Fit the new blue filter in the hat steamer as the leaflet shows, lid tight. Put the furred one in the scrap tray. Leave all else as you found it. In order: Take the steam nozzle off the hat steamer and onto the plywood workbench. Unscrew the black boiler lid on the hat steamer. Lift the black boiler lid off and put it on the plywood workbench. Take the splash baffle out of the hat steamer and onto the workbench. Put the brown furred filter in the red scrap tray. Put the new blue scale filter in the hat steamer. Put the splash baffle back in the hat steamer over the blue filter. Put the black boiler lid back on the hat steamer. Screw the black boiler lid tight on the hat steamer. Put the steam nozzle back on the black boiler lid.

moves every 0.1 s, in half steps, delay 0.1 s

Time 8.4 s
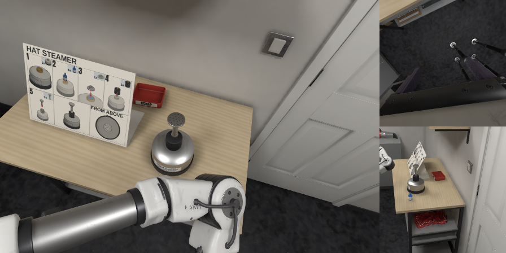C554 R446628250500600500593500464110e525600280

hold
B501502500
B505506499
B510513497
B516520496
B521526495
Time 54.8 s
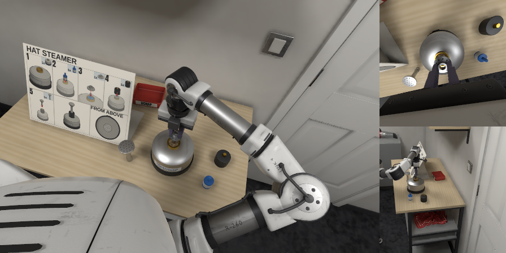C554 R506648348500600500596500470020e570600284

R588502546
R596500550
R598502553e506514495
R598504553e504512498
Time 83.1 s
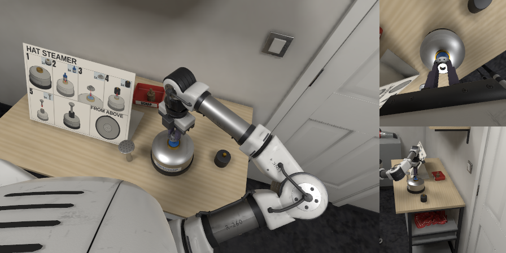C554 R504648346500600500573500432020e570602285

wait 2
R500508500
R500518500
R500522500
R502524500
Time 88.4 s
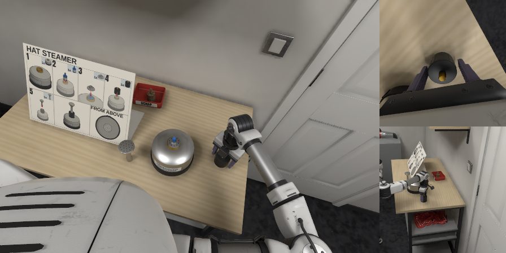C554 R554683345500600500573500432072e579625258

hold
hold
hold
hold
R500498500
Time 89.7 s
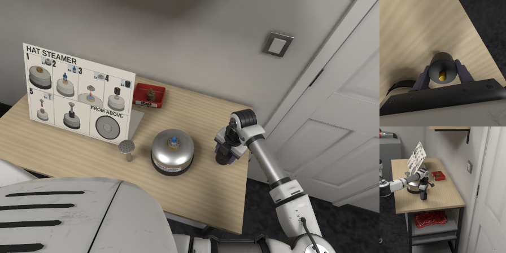C554 R554677345500600499573500432057e579622258

hold
R500472500502492500500
R498444500502484500500
R494416501500472500500
R488404501498466500500
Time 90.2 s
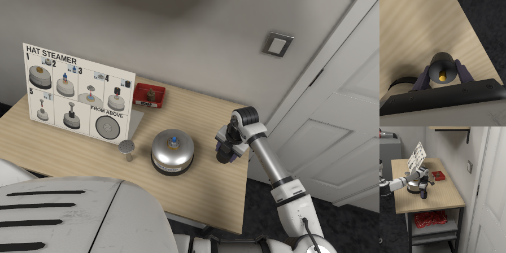C554 R554672345500600501577500436057e579620257

R476404502500462500500
R462416501500462500500
R446432501500462500500
R432446502500462500500
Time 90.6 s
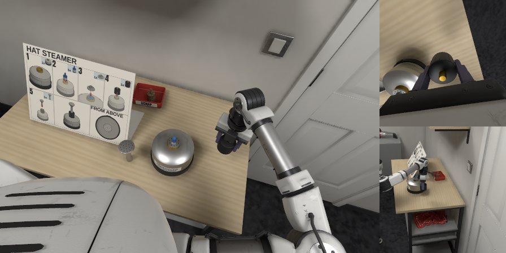C554 R549654345500600500590500457057e577613260

R415462503500460500500
R403474504500460500500
R393488505498462500500
R389496505500464500500
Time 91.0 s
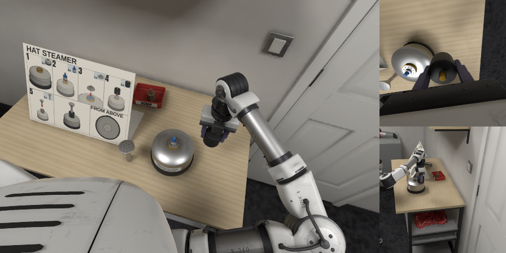C554 R533645345501600500599500483057e576609268

R389500503500466502500e482484567
R395500503500468502500e480482565
R419500503500476502500
R448500502500484500500
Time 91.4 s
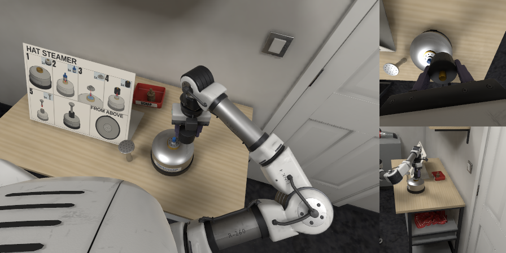C554 R512645346500600500600500507057e572605281

R474498502500492502500
R486498501
R496500500500498500500
hold
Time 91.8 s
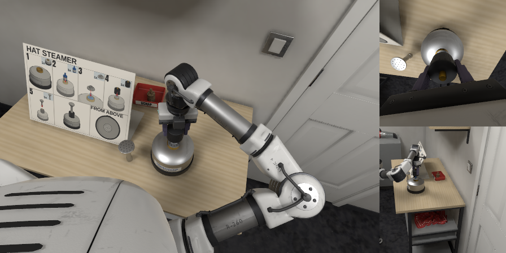C554 R504645346500600500599500515057e570604287

R500500500
hold
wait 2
R500510500
R500524500
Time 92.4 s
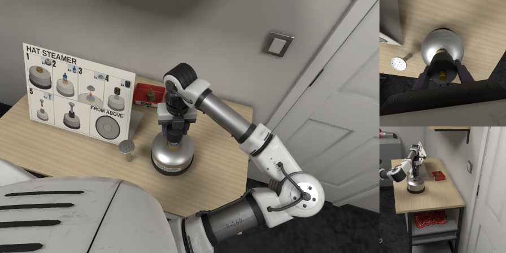C554 R504645346500600500599500516057e570604287

R502538500
R502542500
R500538500
R500528500
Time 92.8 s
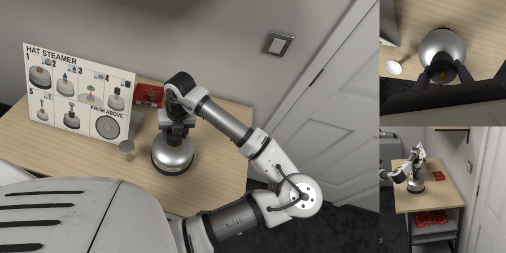C554 R504652346500600500599500516057e571607287

R500522500
R500516500
R500510500
R500504500500508500500
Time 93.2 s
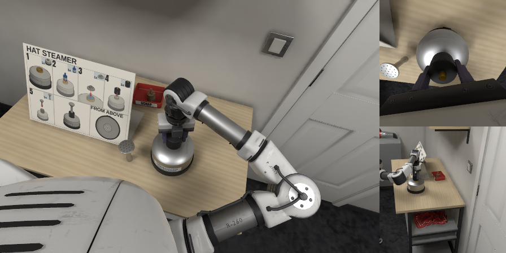C554 R504656346500600500599500516057e572610287

R500504500500544500500
R500504500500584500500e492458481
R500504500500608500500e490454479
R500504500500614500500e495478490
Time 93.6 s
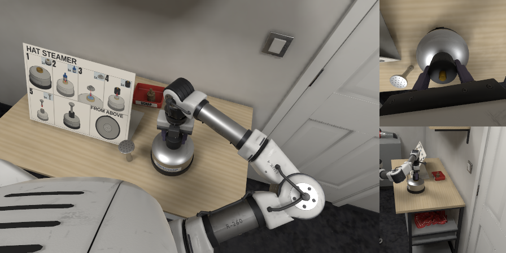C554 R504656346500600500598500478057e571606286

R498502500502616500500e502502500
R498502500502616500500e502502500
R498502500502614500500e500502500
R498502500502614500500e498496498
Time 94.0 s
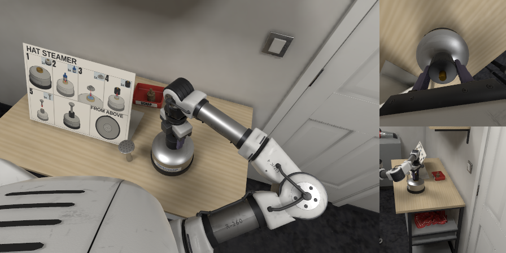C554 R504656346500600499553499415057e571603285

R500502500502614500500e502508502
R500502500502614500500e498496498
R500502502502614500500e500502500
R500502502502616500500e498498500
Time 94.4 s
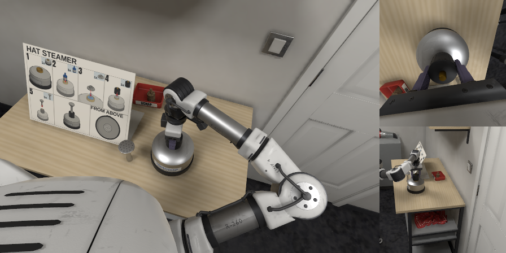C554 R504656346500600499478499403057e571603285

R500502502502616500500e502508502
R500502502502614500500e498496498
R500500502500614500500e500500500
R500500502500614500500e498492498
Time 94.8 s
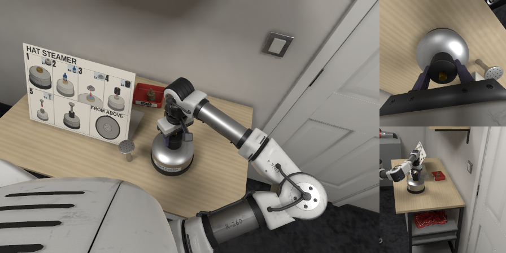C554 R504657347500600500415499448057e571604285

R500500502500614500500e500498498
R500500502500614500500e500504502
R502500502500614500500e500502500
R502500500500614500500e500500500
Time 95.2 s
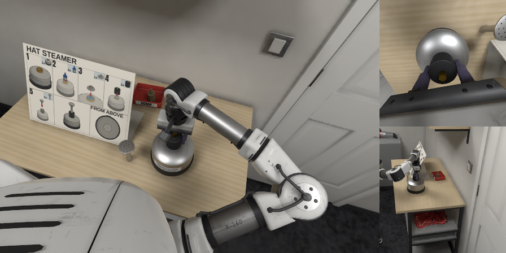C554 R504657347499600500403499524057e571603285

R502500500500614500500e498494498
R502500500500614500500e502508502
R502500500500614500500e498496498
R502500500500606500500e502506502
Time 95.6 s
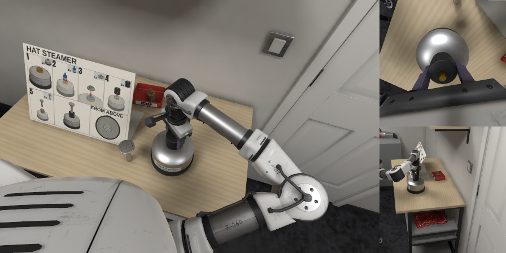C554 R504657347500600500449500586057e571603285

R502500500500570500500e502508504
R502498500500530500500
hold
hold
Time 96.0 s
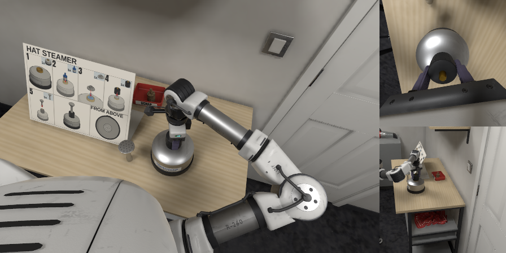C554 R504657346500600500488500599057e571604285

R502500502500498500514
R500500502500498500512
hold
hold
R500500498500492500500
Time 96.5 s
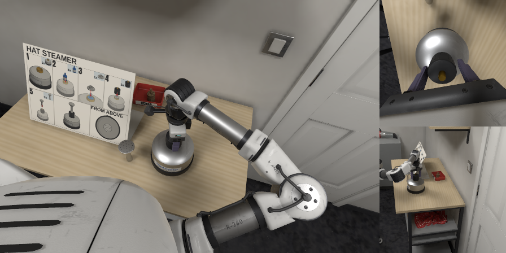C554 R504657347500600500488500599071e571604285

R500500498500456500500
R500500500500416500500e509542517
R500500500500392500500
R500500500500386500500
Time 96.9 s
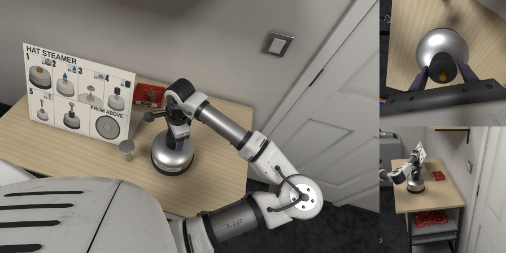C554 R504657347499600500451500587069e572608286

R500500500500386498500e501516508
R500500500500386498500e500504504
R500500500500386500500e498492498
R498500500500386500500e500500500
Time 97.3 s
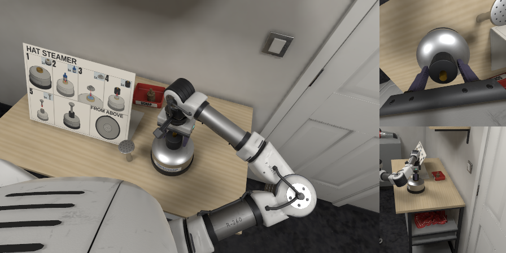C554 R504657347500600500404500527069e573613289

R500500500500388500500e498494498
R500500500500388500500e500502502
R500500500500386500500e500496498
R498500500500386500500e500502502
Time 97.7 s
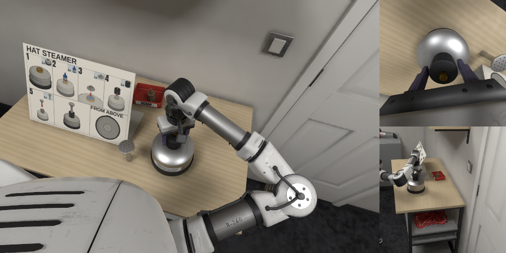C554 R504657347500600500413500451069e573613289

R500500500500386500500e500498498
R500500500500386500500e500502502
R500500500500386500500e500496498
R498500500500386500500e500502502
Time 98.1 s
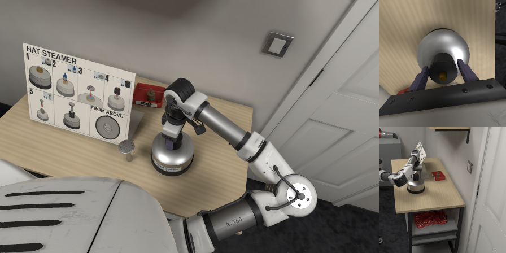C554 R504657346500600500474500403069e573613289

R500500500500388500500e498494498
R500500500500388500500e500500500
R500500498500386500500e500496496
R500500500500386500500
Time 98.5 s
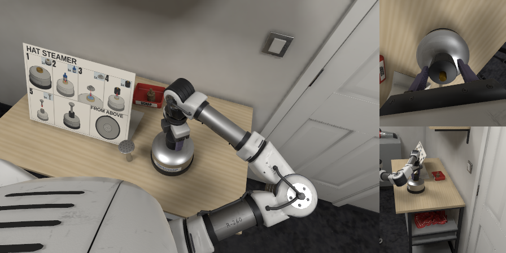C554 R504657346500600500550500413069e573613289

R500500500500386498500e500500502
R500500500500386500500e500506504
R500500498500386498500e498488496
R500500500500394500473e500502500
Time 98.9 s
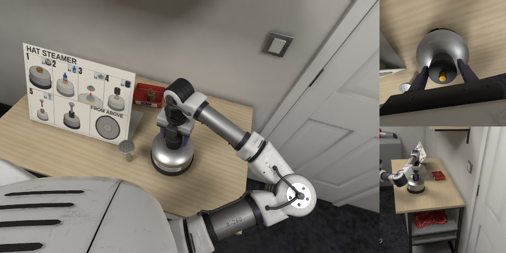C554 R504657346500600500597500475069e573613289

R500500500500430500500
hold
hold
hold
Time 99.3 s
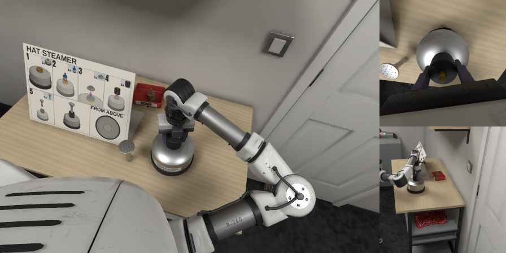C554 R504657346500600500599500516057e573614289

hold
R500500500500508500500
R500500500500544500500
R500500500500584500500
R500500500500608500500
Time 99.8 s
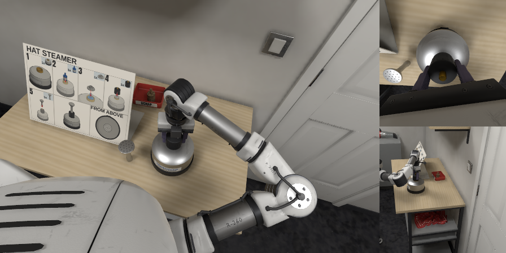C554 R504657346500600500600500496057e573613289

R500500500500612500500e488444479
R500500500500614500500e491464487
R500500500500614500500e495480494
R500498500500614500500e498496500
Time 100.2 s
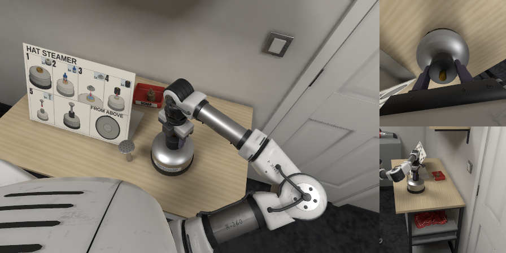C554 R504657346500600500568500427057e571604285

R500498500500614500500e498494498
R500498500500614500500e502506502
R500498500500614500500e498494500
R500498500500614500500e502502500
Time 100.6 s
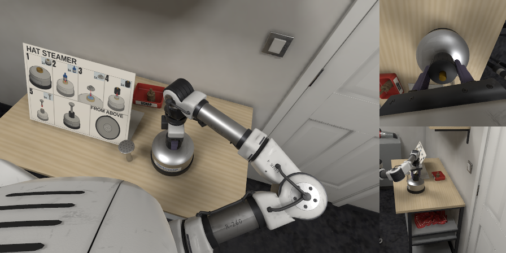C554 R504657346500600500496500400057e571603285

R500498500500614500500e498490496
R500498500500612500500e502502498
R500498500502614500500e500498496
R500498500502614500500e502506500
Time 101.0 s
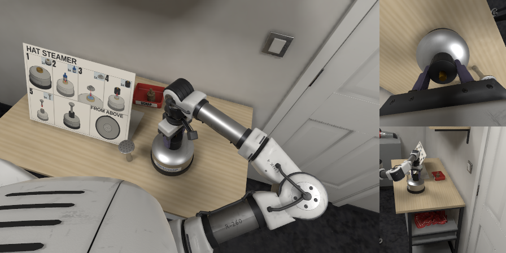C554 R504657346500600499427500432057e570603285

R500498500502614500500e500494496
R500496500502612500500e500500498
R500496500502614500500e502504498
R500496500502614500500e500500498
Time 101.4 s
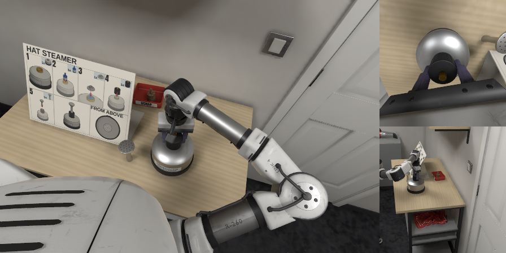C554 R504657346500600499400500504057e570603285

R500496500502614500500e500498498
R500496500502614500500e498494496
R500496500502614500500e502504498
R500496500502614500500e498494496
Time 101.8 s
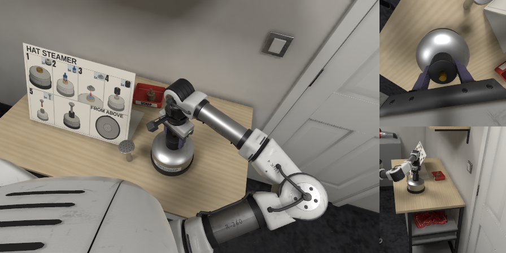C554 R504657346500600499433500574057e571603285

R500496500502606498500e500504504
R500496500502570498500
Re502508504
R500496500500506500500
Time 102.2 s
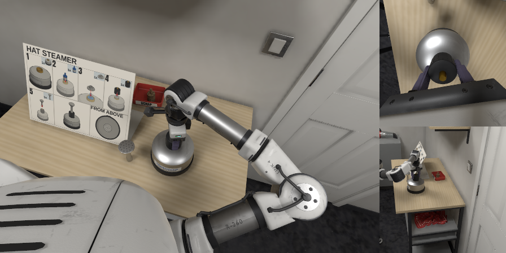C554 R504657346500600500487500599057e571604285

hold
hold
R500496500500500500515
R500496500500500498512
hold
